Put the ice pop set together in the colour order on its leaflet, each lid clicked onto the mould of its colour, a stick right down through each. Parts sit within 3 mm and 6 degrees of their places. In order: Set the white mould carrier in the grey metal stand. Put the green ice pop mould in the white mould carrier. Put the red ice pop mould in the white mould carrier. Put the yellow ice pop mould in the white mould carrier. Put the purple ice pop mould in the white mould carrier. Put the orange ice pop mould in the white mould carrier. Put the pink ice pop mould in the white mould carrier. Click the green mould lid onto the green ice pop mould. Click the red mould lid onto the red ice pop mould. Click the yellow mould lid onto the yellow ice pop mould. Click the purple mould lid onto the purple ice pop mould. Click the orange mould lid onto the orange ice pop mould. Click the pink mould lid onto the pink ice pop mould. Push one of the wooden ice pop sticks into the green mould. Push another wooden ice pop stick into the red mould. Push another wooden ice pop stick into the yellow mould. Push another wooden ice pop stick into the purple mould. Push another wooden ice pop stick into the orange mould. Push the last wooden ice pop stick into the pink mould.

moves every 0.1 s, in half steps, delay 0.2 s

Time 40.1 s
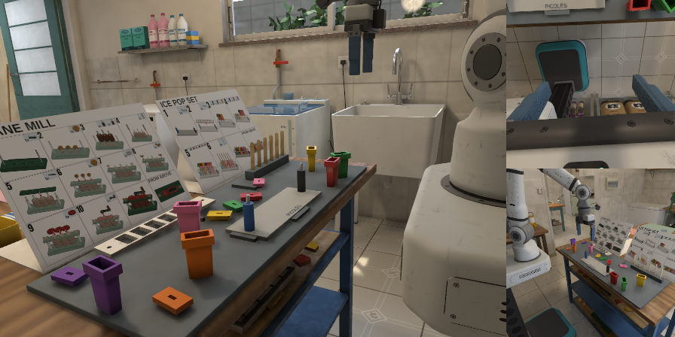C515 R557508461500600499548501588110e578404383

hold
B501500496
B505500486
B510500469
B515500451
R501500503 B519499434
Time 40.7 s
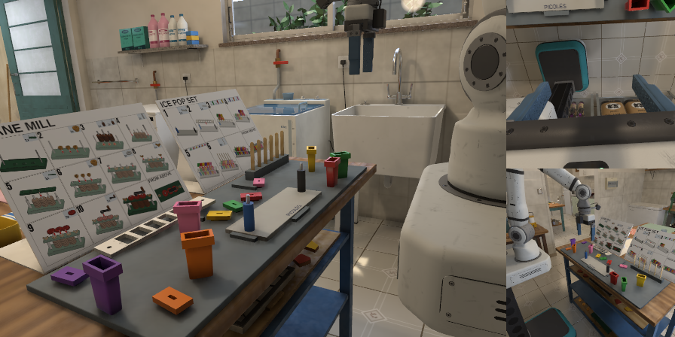C515 R557508462500600499549501587110e577404383

R502500501 B523499420
B525498408
B525498399
R503498499 B526497392
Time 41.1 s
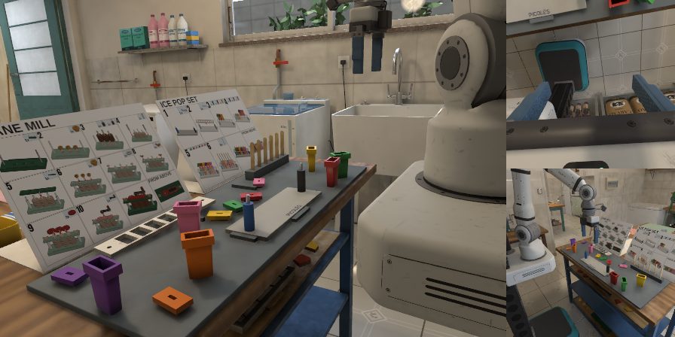C515 R564508471500600499560501580110e573404390

B526495394
B524496400
R499500497 B520496410
B518492430
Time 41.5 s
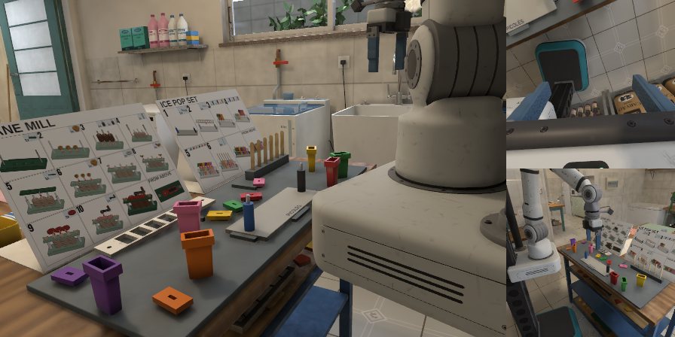C515 R579509481499600499576501565110e570404399

R501502503 B515490454
B506493475
R497496492
R499496493
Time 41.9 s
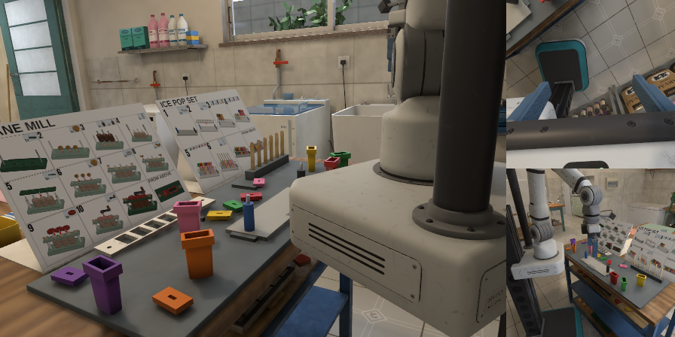C515 R593509485499600499586501551110e570404406

hold
hold
hold
hold
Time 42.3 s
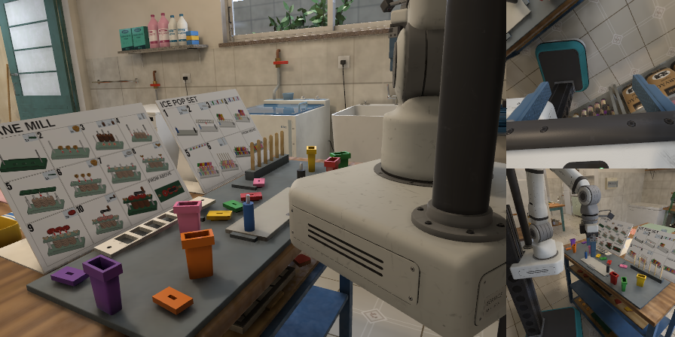C515 R593509484499600499586501551110e570404406

hold
hold
hold
hold
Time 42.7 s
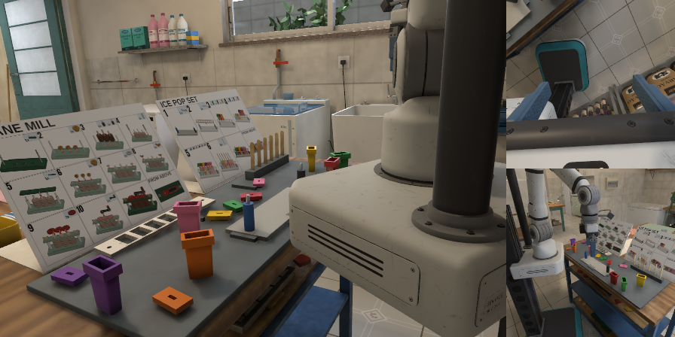C515 R593509483499600499586501551110e570404406

R488504497500498500460 B500500500
R471510492500494500460
R445520486501492498460
R420530485501492498460
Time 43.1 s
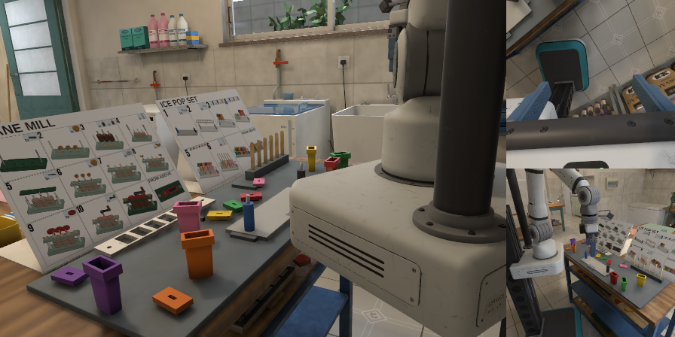C515 R591509482499600499586501552109e570404405

R406536481500492500460
R404536476502492501460
R402538475502494501460
R399538476500494500460
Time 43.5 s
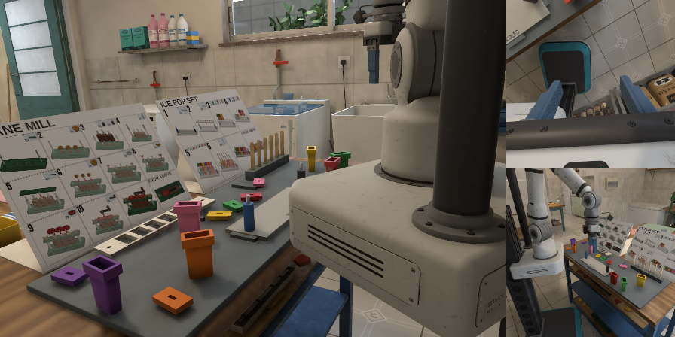C515 R574516479501600500582500557073e567404403

R399538476499492502467
R399538476501492503500
R399538476501494503500
R399538478500494500500
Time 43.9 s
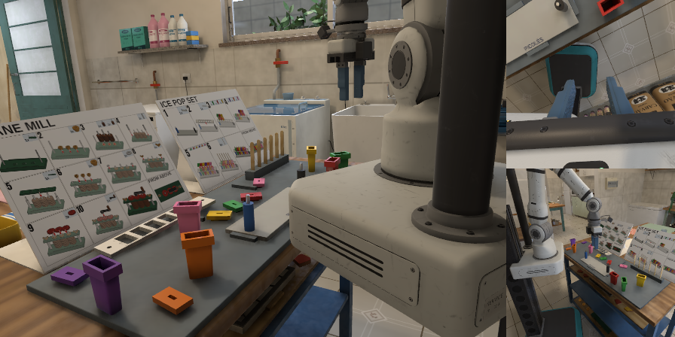C515 R553524474501600500579499561037e564404404

R399540478500494500500
R398540476501494503500
R399538476501494503500
R399538476499494502500
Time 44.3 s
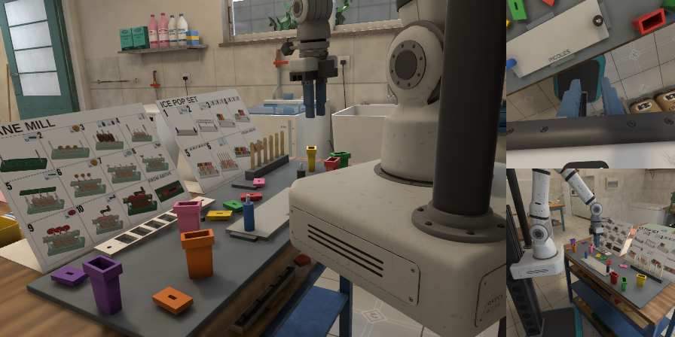C515 R531533468502600501576497565026e558405410

R399540478499494502500
R399540478499494502500
R399538478501494503500
R399540476502494501500
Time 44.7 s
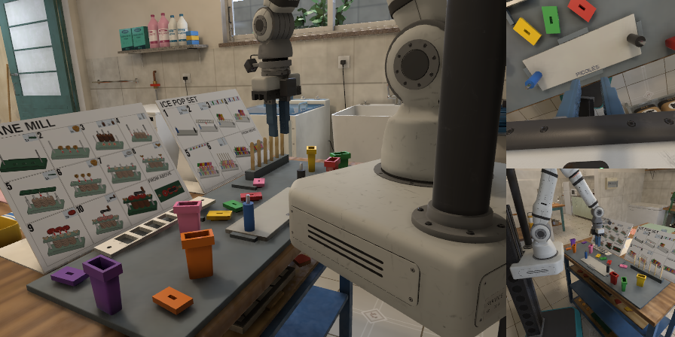C515 R510541463502600502573497568026e546408417

R399540476500494500500
R399540478499494502500
R401540479499494502500
R401542477500494500500
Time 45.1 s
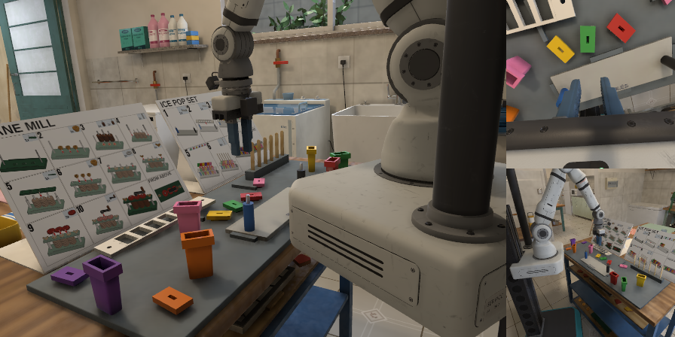C515 R488549458503600502570496571026e531414422

R399542476502494501500
R399542478501494503500
R401542479499492502500
R405542479500492500500
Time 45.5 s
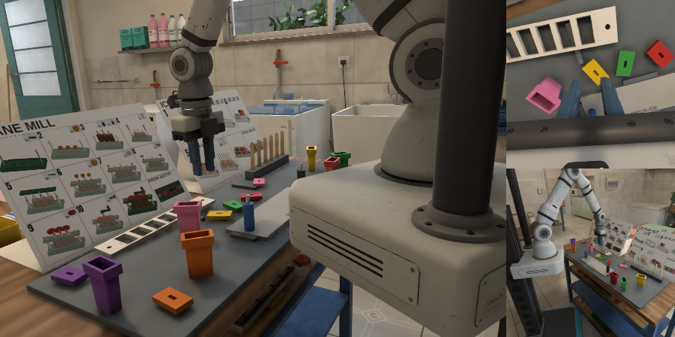C515 R467558453503600503567496574026e515423423

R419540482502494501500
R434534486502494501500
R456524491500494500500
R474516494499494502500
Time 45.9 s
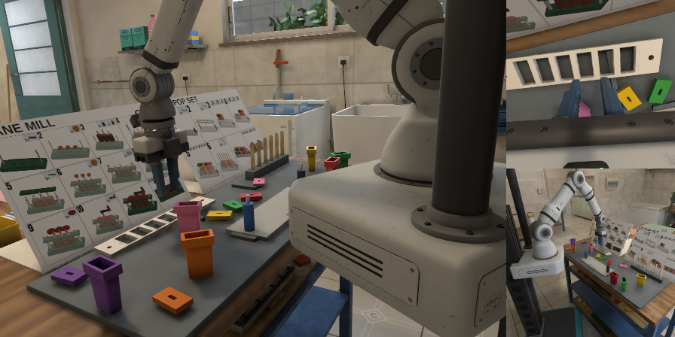C515 R448567449503600504563495578026e500434423

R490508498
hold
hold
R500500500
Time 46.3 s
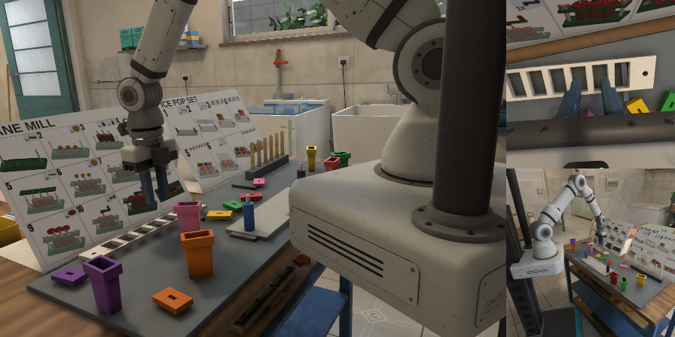C515 R443570447502600504561496579026e496439422

hold
R500496496497500497500
R497496490494500493500
R490512477489500491500
R486532464484500487500
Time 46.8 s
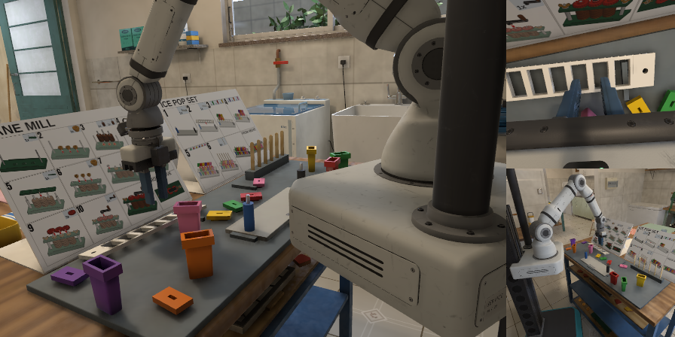C515 R443570447504600502560496580026e495439423

R486542464484498487500
R489542469487498490500
R495532481490500494500
R497522490493500495500
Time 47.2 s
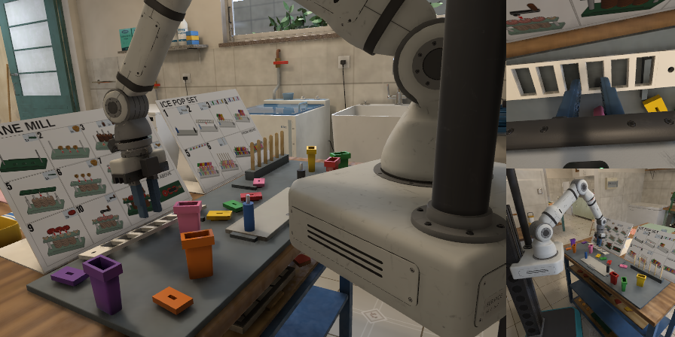C515 R441577440513599492560499580026e490446423

R499516497
R500514500
R500512500
R499508502
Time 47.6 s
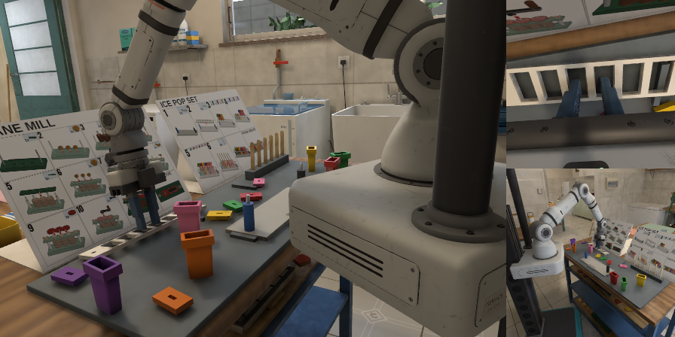C515 R440582438516598488559500580026e486452424

R500504500
hold
hold
R500500500500500500480
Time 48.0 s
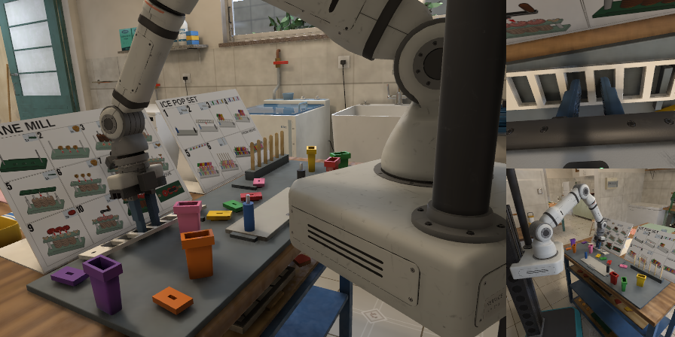C515 R440583438515598488559501580026e485453424

hold
hold
hold
hold
hold
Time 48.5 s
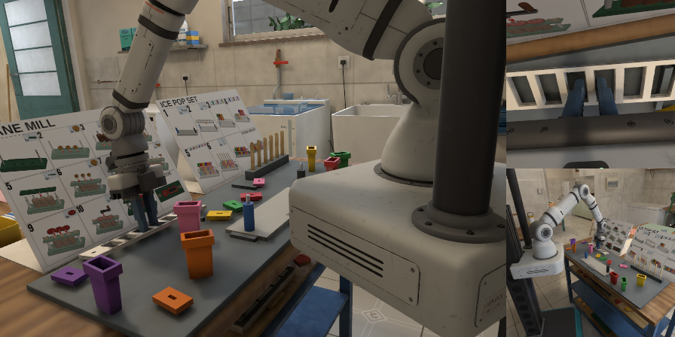C515 R440583438515598488559501580012e485453424

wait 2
R500486500
R502468501
R506442502502500501500
R516424504501500503500
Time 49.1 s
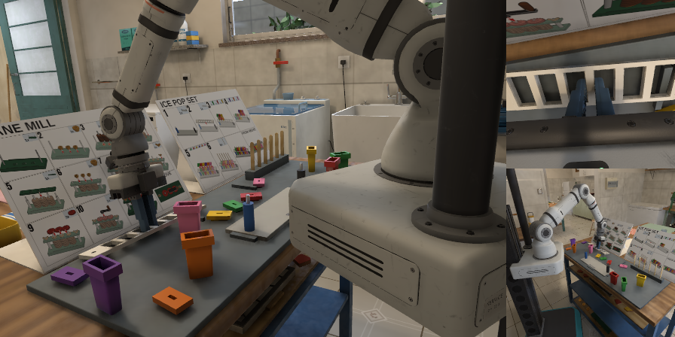C515 R440582438515598488559501580011e486452424

R541422510503498503500
R564432517505496504500
R582446522505496504500
R591460526503496503500
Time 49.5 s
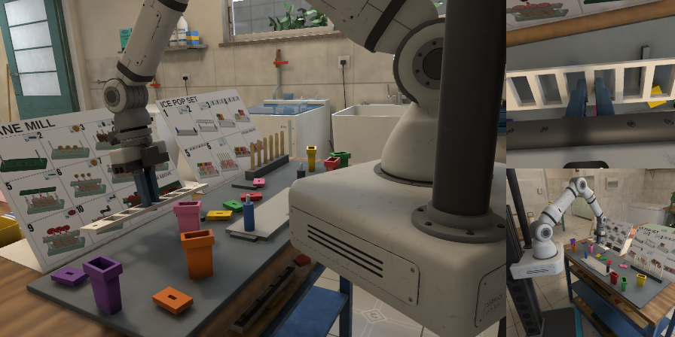C515 R444568439514599490559501581011e494441422

R595472528502498505500
R596480528503498503500
R599484527505496504500
R599490527505496504500
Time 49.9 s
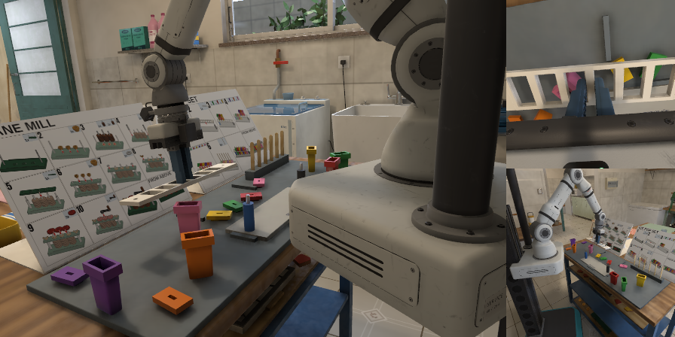C515 R463559445509599492557501582011e508427423

R599494527505498504500
R598498529503498503500
R596500528503496503500
R593504527505496504500
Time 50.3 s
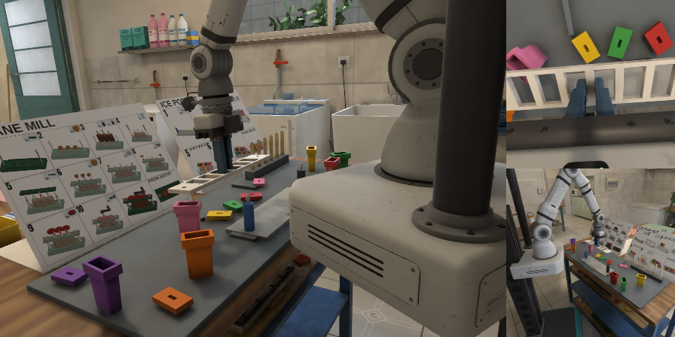C515 R484557451506600496555501583011e521420424

R582506522505498504500
R564508517505498504500
R542510513503498503500
R525510508502498501500
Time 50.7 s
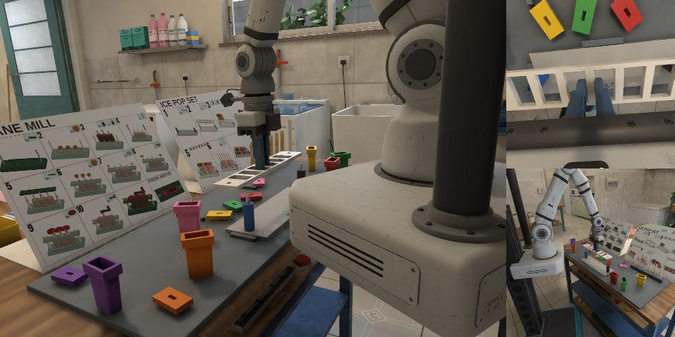C515 R504558457502600498553501585011e532416427

R510506502502498501500
hold
R500498500
hold
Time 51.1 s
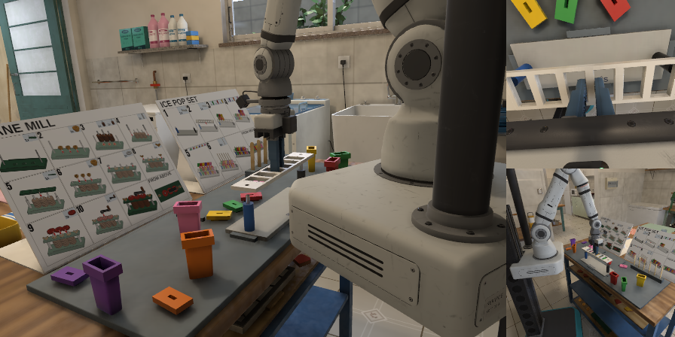C515 R510560459500600500552500586011e535416430

hold
hold
R500508500
R499520502499502502500
R499526502
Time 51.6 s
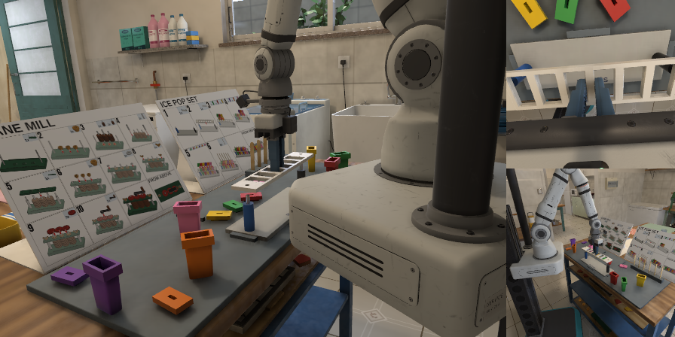C515 R510560459500600500552500586011e535416429

R499526502
R500524500
R500520500
R500514500
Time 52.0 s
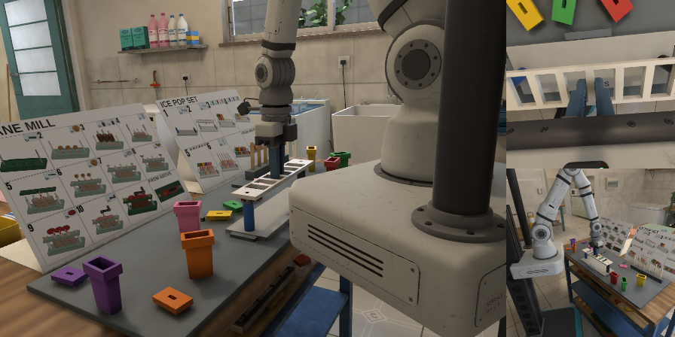C515 R510565459499600500552501585011e532419434

R500508500
hold
hold
hold
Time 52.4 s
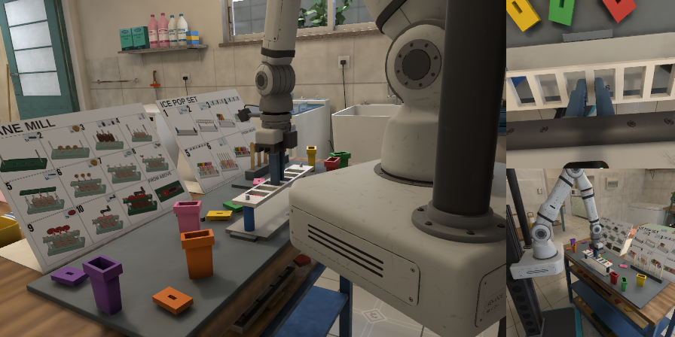C515 R510568459499600500552501585011e530421436

R500500500500500500510
hold
hold
hold
hold
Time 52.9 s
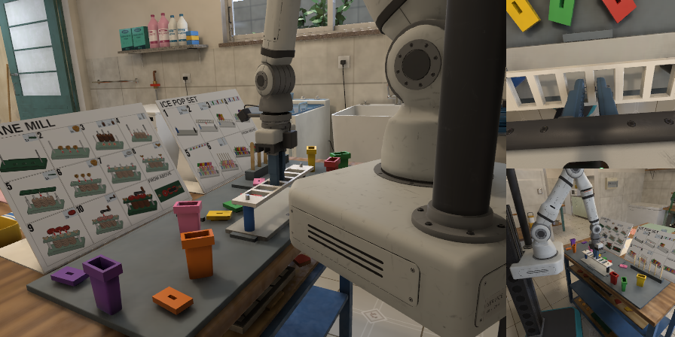C515 R510568459499600500552501585020e530421436

hold
R501484498
R505466504500504500540
R521454524500514500540
R540452546500524500540
